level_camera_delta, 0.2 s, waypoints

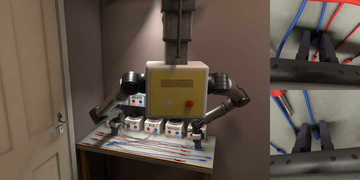R 437 823 1537, 11 99 -4, 35 0 94, 20. L -173 819 1763, -20 98 7, -35 0 -94, 21. Base. Camera 838, 0 26 97, 100 1 0

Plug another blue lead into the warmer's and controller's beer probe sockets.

R500500500500500500480 L500503500500500500479 B500500500
